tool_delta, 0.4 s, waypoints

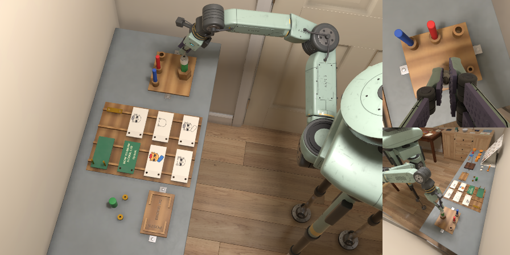R -3 1403 1002, -37 91 18, 43 0 90, 7. Base. Camera 1579, 1 90 44, 100 -2 0

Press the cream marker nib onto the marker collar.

R496500509500500500493 B500500500
